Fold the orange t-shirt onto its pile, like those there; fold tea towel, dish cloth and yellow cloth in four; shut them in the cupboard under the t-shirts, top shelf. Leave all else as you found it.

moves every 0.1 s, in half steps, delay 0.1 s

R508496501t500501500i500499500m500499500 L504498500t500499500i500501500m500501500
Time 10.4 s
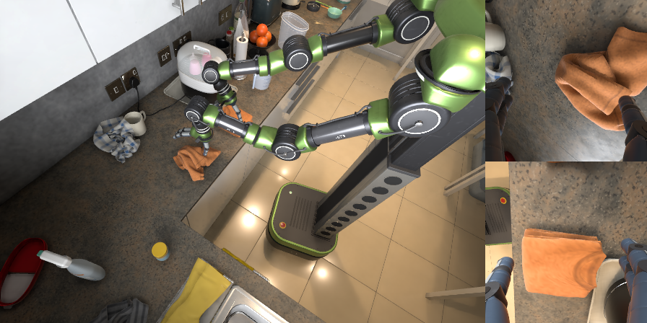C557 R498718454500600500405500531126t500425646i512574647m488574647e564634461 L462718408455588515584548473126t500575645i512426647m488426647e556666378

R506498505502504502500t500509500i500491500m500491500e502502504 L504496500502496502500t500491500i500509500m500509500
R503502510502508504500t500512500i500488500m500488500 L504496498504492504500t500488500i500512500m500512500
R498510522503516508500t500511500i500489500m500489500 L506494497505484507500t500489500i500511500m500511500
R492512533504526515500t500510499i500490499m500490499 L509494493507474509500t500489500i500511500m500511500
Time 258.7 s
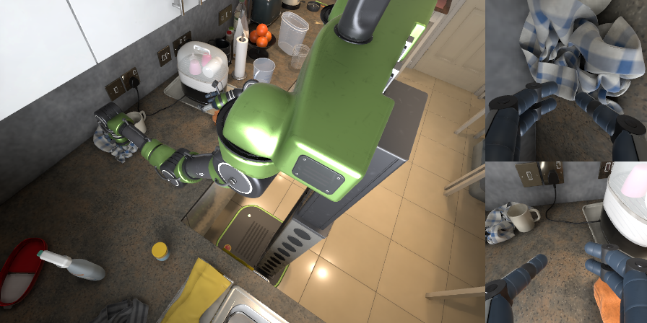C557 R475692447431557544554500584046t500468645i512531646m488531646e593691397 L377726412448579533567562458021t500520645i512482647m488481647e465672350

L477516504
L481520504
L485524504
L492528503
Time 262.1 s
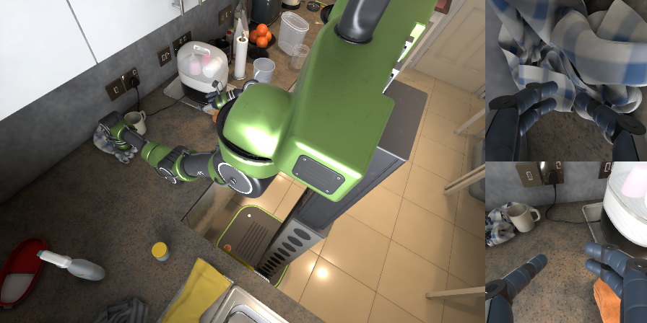C557 R475692447431557544554500584046t500468645i512531646m488531646e593691397 L376737412448579533566562458021t500520645i512482647m488481647e463670351

L499510508
L495504511
L489500513
L487498513
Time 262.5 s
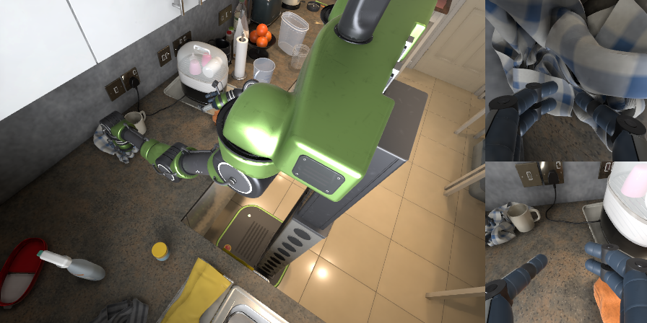C557 R475692447431557544554500584046t500468645i512531646m488531646e593691397 L376740414448579532567561458021t500520645i512482647m488481647e462668353

L487498513
L489498509
L493496507
hold
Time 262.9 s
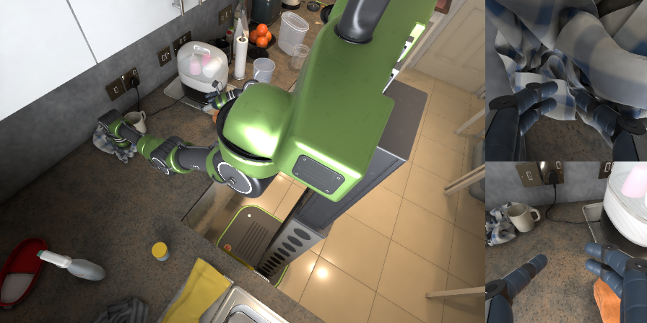C557 R475692447431557544554500584046t500468645i512531646m488531646e593691397 L373740416448579532567561458021t500520645i512482647m488481647e458663356

L500496500
hold
hold
L500500498t500495500i500505500m500506500
L500502498
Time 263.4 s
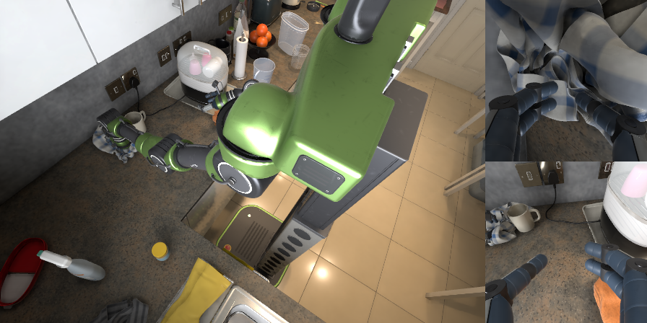C557 R475692447431557544554500584046t500468645i512531646m488531646e593691397 L373739417448579532567561458021t500520645i512482647m488481647e457662357

L500504498t500495500i500506500m500506500
L500504498t500495500i500506500m500506500
L500506498t500495500i500506500m500506500
L500506498t500495500i500506500m500506500
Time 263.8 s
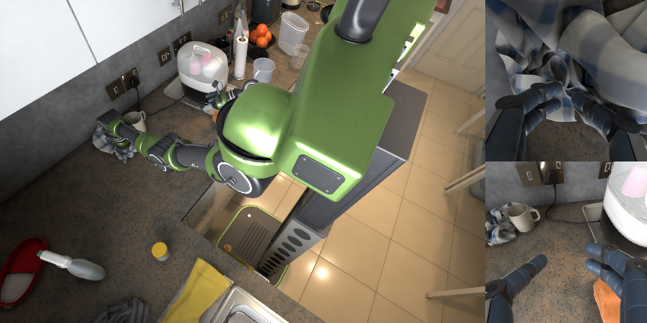C557 R475692447431557544554500584046t500468645i512531646m488531646e593691397 L372740417448579532567561458009t500514646i512488647m488488647e457661357

L500504498t500495500i500506500m500506500
L502504496t500495500i500506500m500506500
Lt500495500i500506500m500506500
L502500498t500494500i500506499m500505499
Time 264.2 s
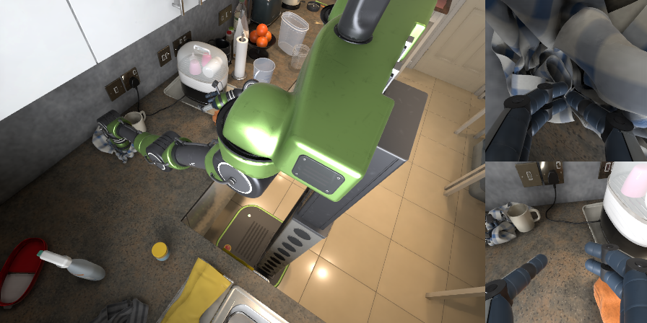C557 R475692447431557544554500584046t500468645i512531646m488531646e593691397 L372742417448579532567561458000t500509646i512494647m488495647e456660358

Lt500494499
Lt500492497i500508497m500507497
Lt500482489i500517491m500516492
Lt500473482i500525486m500523487
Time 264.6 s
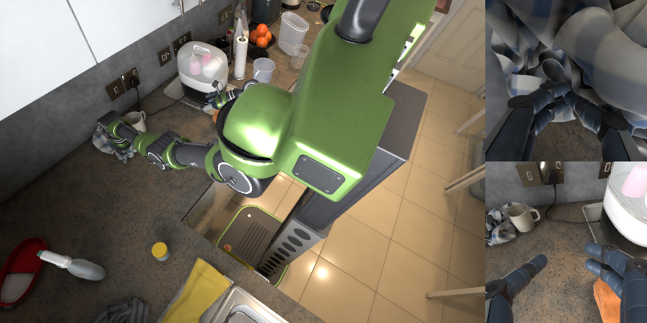C557 R475692447431557544554500584046t500468645i512531646m488531646e593691397 L372742417448579532567561458000t500506647i512495648m488497647e456660358

Lt500471481i500527485m500524486
Lt500473482
Lt500474483i500524486
Li500524486
hold
L502496498t500475483m500519488
L504488496t500485490i500514491m500509493
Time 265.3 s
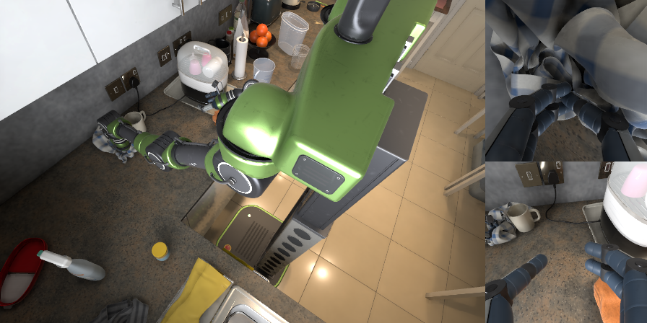C557 R475692447431557544554500584046t500468645i512531646m488531646e593691397 L372742417448579532567561458000t500503644i512497647m488502646e456660358

L509478495t500505498i500494498m500490499
L513466491502498498500t500520501i500486499m500483500
L515458490504494496500t500523502i500479500m500478501
L513456489509488495500t500520502i500480501m500482502
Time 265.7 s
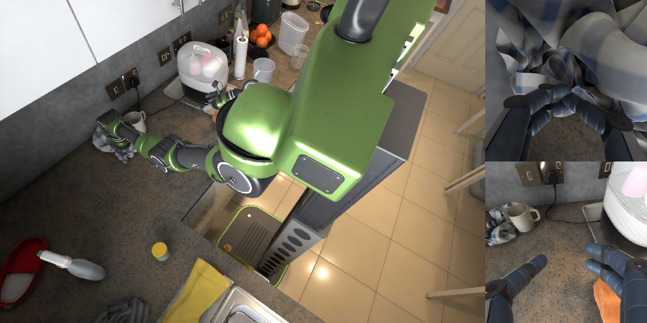C557 R475692447431557544554500584046t500468645i512531646m488531646e593691397 L373739416449579532567561458000t500509643i512493645m488494644e458663356

L513462489511482493500t500508501i500489501
L511468491511476489500t500501501i500496501
L509472493513472487500
L507476493516470486500i500501500
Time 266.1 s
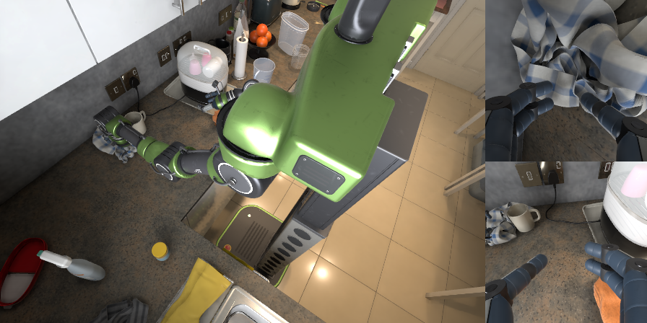C557 R475692447431557544554500584046t500468645i512531646m488531646e593691397 L375732415449580532574560468033t500527646i512475647m488477646e461668353

L507480491516468484500t500499500
L505480490516468484500m500499500
L505480492516466484500
L507478493518466484500
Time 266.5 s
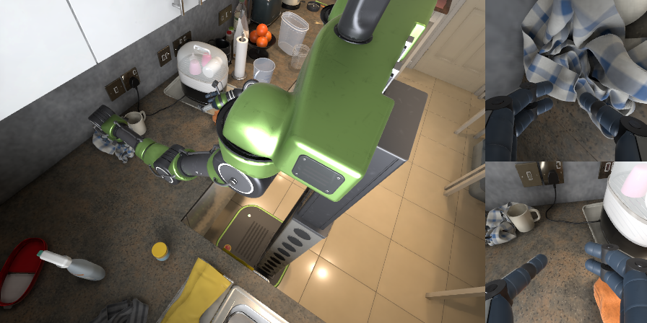C557 R475692447431557544554500584046t500468645i512531646m488531646e593691397 L376729413451582529583554489032t500525646i512476647m488477646e461669351

L507478493518466484500
L507478493518466484500
L507480493518466484500
L507480493516468484500
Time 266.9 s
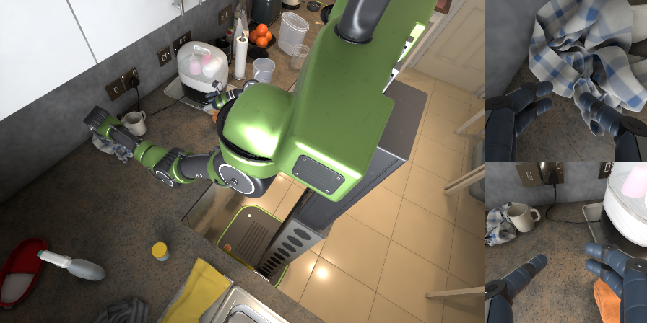C557 R475692447431557544554500584046t500468645i512531646m488531646e593691397 L377725412453584528588546513032t500525646i512476647m488476646e461670348

L507480493516468484500
L505480492518466484500
L505480492518466484500
L507484493514472485500
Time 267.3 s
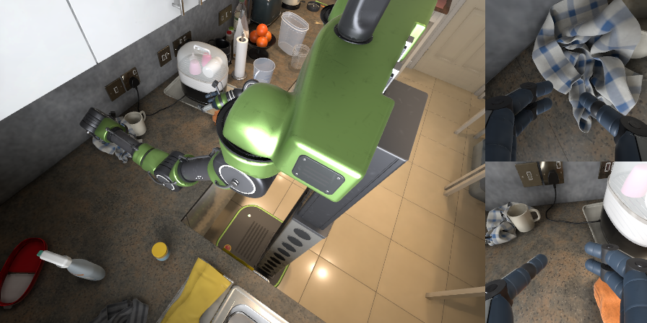C557 R475692447431557544554500584046t500468645i512531646m488531646e593691397 L378722411456585527587534535032t500525646i512476647m488476646e462672346

L505486494511480489500
hold
hold
hold
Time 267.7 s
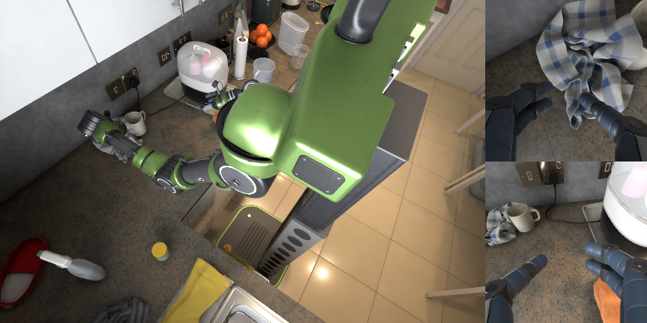C557 R475692447431557544554500584046t500468645i512531646m488531646e593691397 L378720410458587527583525550032t500525646i512476647m488476646e462673344

L502498500502494498500
L502498500503486494500
L500498502505476490500
L498498504507468487500
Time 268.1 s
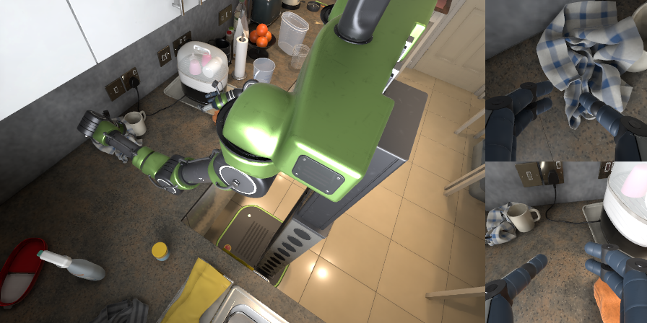C557 R475692447431557544554500584046t500468645i512531646m488531646e593691397 L378720410458587527582523553032t500525646i512476647m488476646e462673344

L496498504510462485500
L496496504512460483500
L496498502512460483500
L498498504510460485500
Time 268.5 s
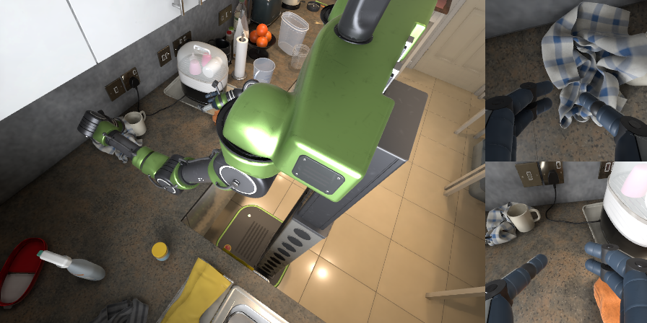C557 R475692447431557544554500584046t500468645i512531646m488531646e593691397 L377720411461589522570513570032t500525646i512476647m488476646e462673344

L498498504510460485500
L498498504510460485500
L496498504512460483500
L496498502512460483500
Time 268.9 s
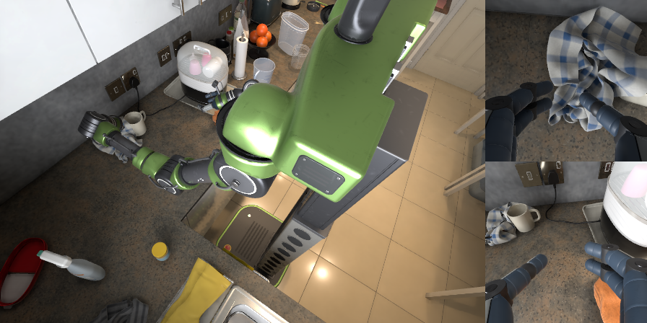C557 R475692447431557544554500584046t500468645i512531646m488531646e593691397 L376719412465592519551502586032t500525646i512476647m488476646e462673344

L496498502510460485500
L496500502510460485500
L498502504508460485500
L497504506508460485500
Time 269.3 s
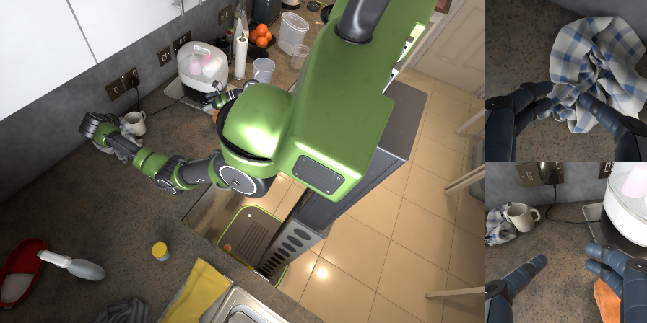C557 R475692447431557544554500584046t500468645i512531646m488531646e593691397 L375720412470594517528492596032t500525646i512476647m488476646e462673344

L497508506506460487500
L495510506504460486500
L495514506502458486500
L497514506502458486500
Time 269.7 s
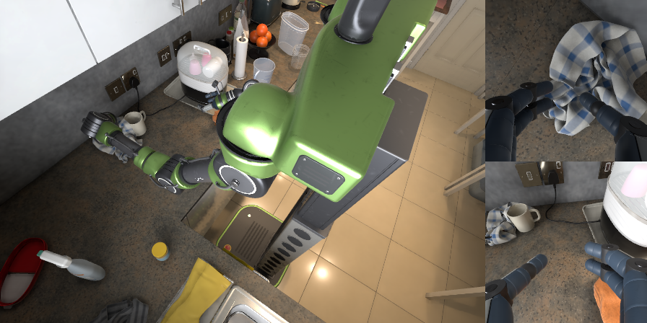C557 R475692447431557544554500584046t500468645i512531646m488531646e593691397 L375721413476596513502487599032t500525646i512476647m488476646e463673345

L497518506502458486500
L497518506502458486500
L497518506502458486500
L497516506502460486500
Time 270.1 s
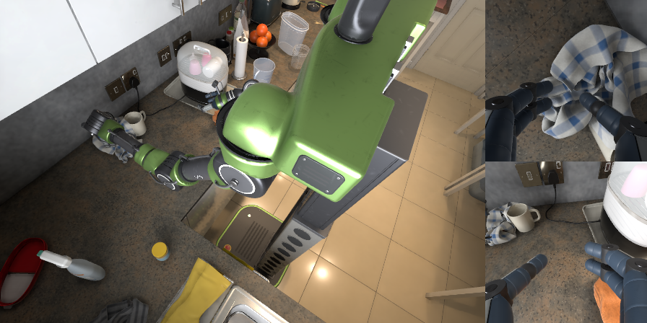C557 R475692447431557544554500584046t500468645i512531646m488531646e593691397 L374725414482598509475487596032t500525646i512476647m488476646e462671347

L497520506501462488500
L497524506499466488500
L500532504499470490500
L498538502501478494500
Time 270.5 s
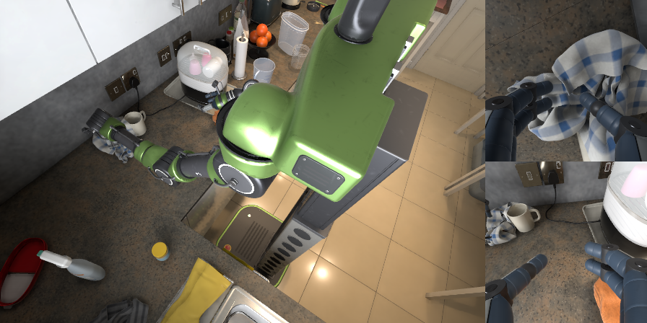C557 R475692447431557544554500584046t500468645i512531646m488531646e593691397 L373729415489599506452490587032t500525646i512476647m488476646e460669350

L500548500500486496500
L500552498500492498500
L502546498
L504536498500498500500
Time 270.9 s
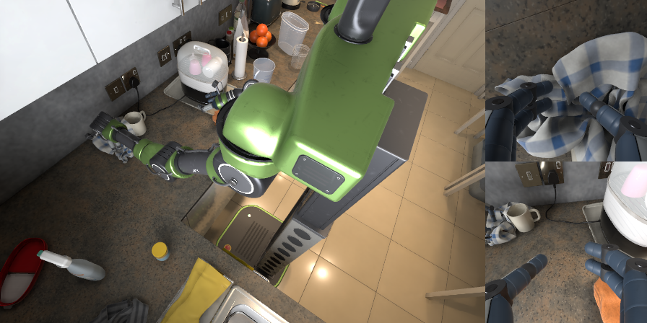C557 R475692447431557544554500584046t500468645i512531646m488531646e593691397 L372737416492600505443492582032t500525646i512476647m488476646e458666352

L502520498
hold
L502500498
hold
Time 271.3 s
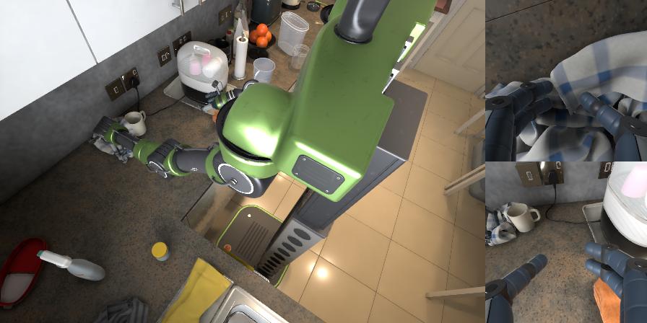C557 R475692447431557544554500584046t500468645i512531646m488531646e593691397 L373742416492600504442492581032t500525646i512476647m488476646e457664353

hold
L500498500t500494499i500505500m500505500
L500498504
L497498506t500494500i500505500
L499500506t500495500i500505500m500505500
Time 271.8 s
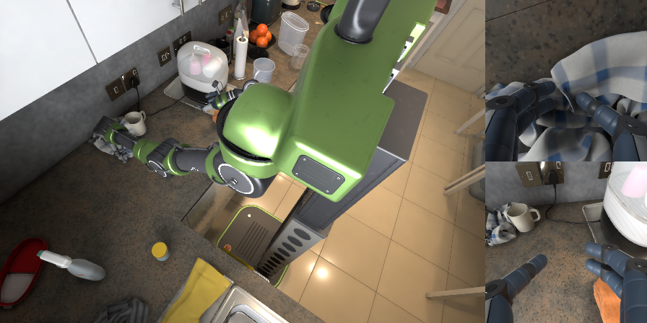C557 R475692447431557544554500584046t500468645i512531646m488531646e593691397 L372742416492600504442492581023t500520645i512480647m488480646e456663353

L498498504t500496500i500505500m500505500
L498498504t500495500i500505500
L498498504t500495500i500505500m500505500
L500500504t500495500i500505500m500505500
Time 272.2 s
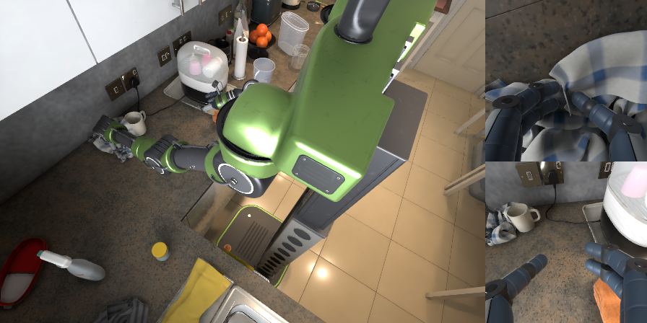C557 R475692447431557544554500584046t500468645i512531646m488531646e593691397 L371742417492600504442492581013t500515645i512485647m488484646e455661355

L500498504t500495500i500506500m500505500
L500498504t500495500i500506500m500505500
Lt500495500i500506500m500505500
L502500500t500494500i500507500m500505500
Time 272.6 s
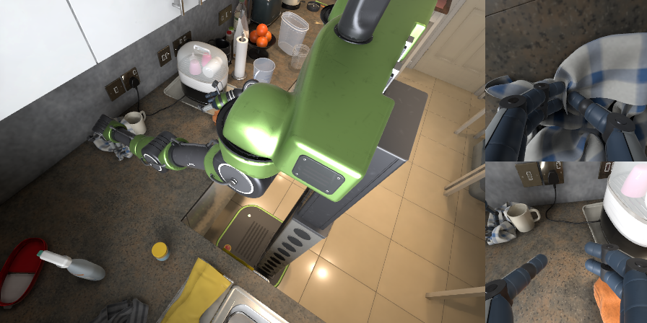C557 R475692447431557544554500584046t500468645i512531646m488531646e593691397 L371742418492600504442492581004t500510646i512490647m488489647e453659356

Lt500493500i500508499m500506500
Lt500498499i500504498m500507499
Lm500508499
R500500500 Lt500496498i500505498m500507498
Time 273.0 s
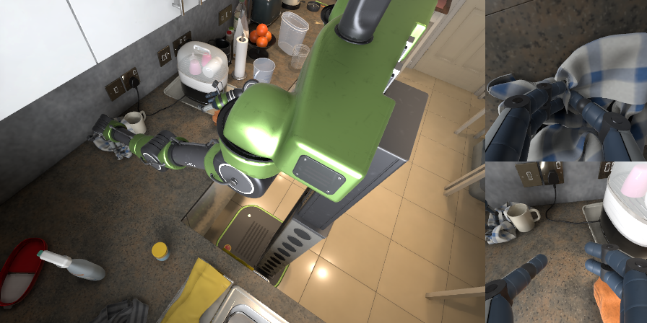C557 R475692447431557544554500584046t500468645i512531646m488531646e593691397 L371742418492600505442492581001t500510647i512492648m488492648e453658356

L502500498t500483493i500513495m500511495
Lt500473486i500520491m500518490
Lt500467479i500526486m500524486
Lt500469480
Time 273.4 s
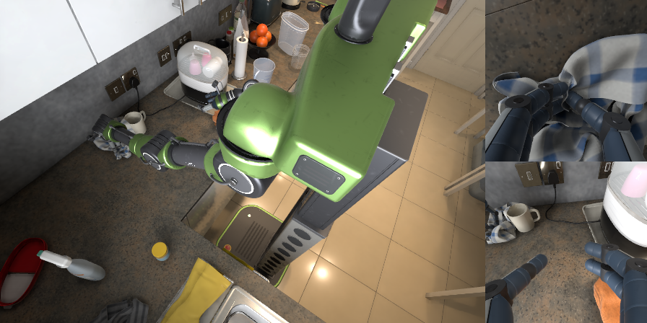C557 R475692447431557544554500584046t500468645i512531646m488531646e593691397 L370742419492600505442492581000t500507646i512494647m488495647e453658356

Lm500522487
Li500524487
hold
L505494494500502502500
L507482491502506504500
L510464485503510508500
L512442479505516513500
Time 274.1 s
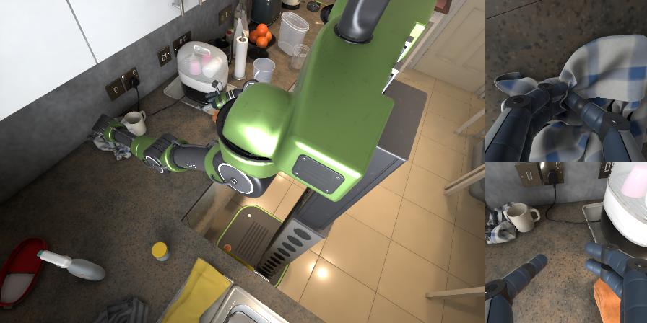C557 R474692447431557544554500584046t500468645i512531646m488531646e593691397 L371741418491599505444491582000t500506645i512494647m488496646e454661355

L515426473506520515500
L517420470506524517500
L518420468506526519500
L518422468504528521500
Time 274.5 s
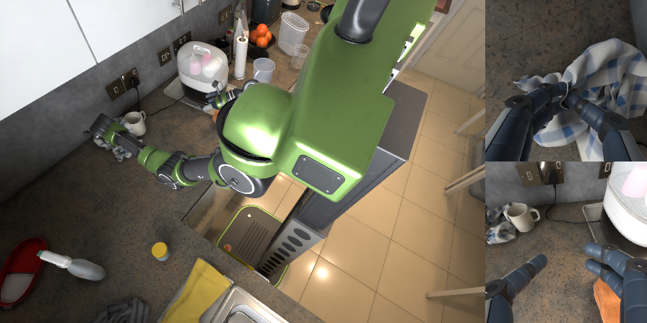C557 R475692447431557544554500584046t500468645i512531646m488531646e593691397 L373728414482598510456483588000t500506645i512494647m488496646e463672347

L516424466504530523500
L516424466504532523500
L518424464501532524500
L520424466501532524500
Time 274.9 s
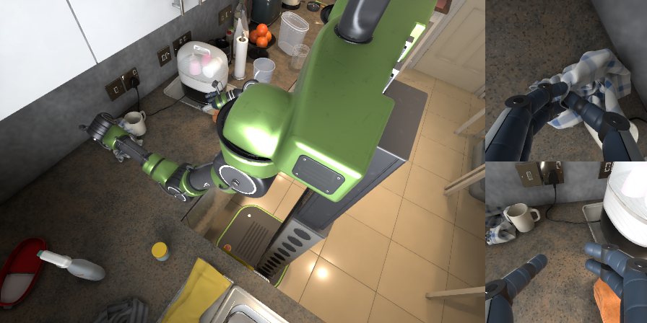C557 R474692447431557544554500584046t500468645i512531646m488531646e593691397 L375714408471594517476476594000t500505645i512494647m488496646e470679340

L522424464501530526500
L524426466501530526500
L526426465499528526500
L528428467499528528500
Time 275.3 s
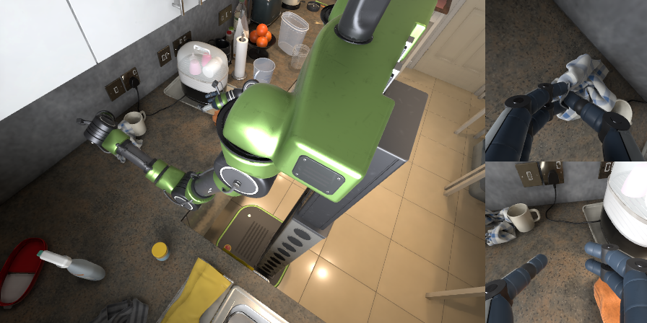C557 R475692447431557544554500584046t500468645i512531646m488531646e593691397 L379701402460588524498473596000t500505645i512494647m488496646e475683335

L530428467497528528500
L530428467499528528500t500472482
L528434469497526526500
L523448474498520520500
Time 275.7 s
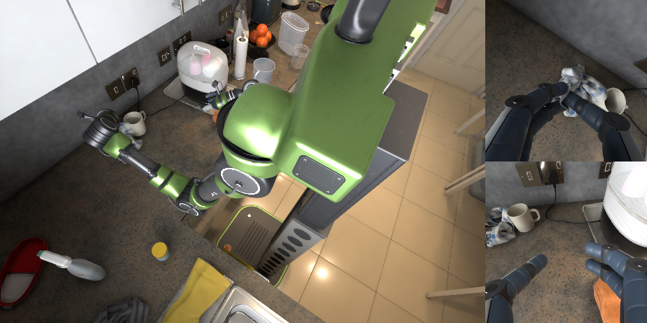C557 R475692447431557544554500584046t500468645i512531646m488531646e593691397 L384688396450581531519475595000t500505645i512494647m488496646e479685331

L516466484498514514500
hold
hold
hold
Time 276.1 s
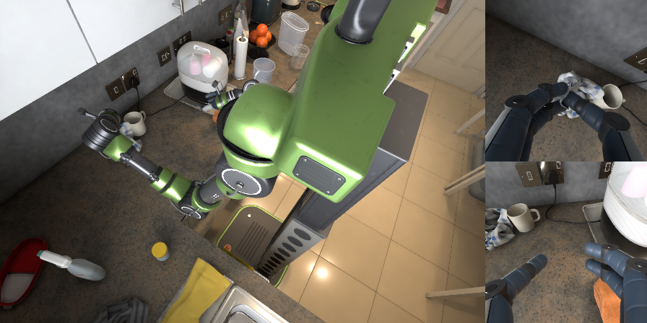C557 R475692447431557544554500584046t500468645i512531646m488531646e593691397 L386682394446577535529478593000t500505645i512494647m488496646e480686329

hold
L502498498
hold
hold
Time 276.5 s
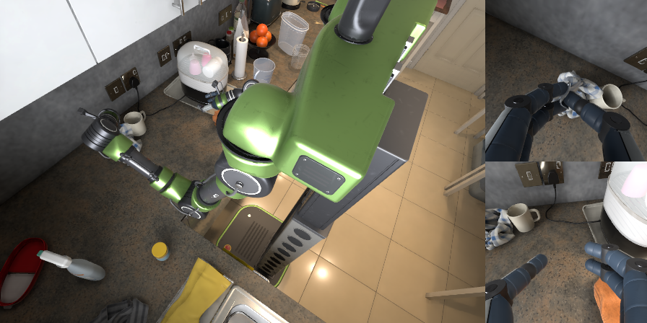C557 R474692447431557544554500584046t500468645i512531646m488531646e593691397 L386683394446577534529478593000t500505645i512494647m488496646e480686329

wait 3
B499500500
B490500500
B475499501
B459499502
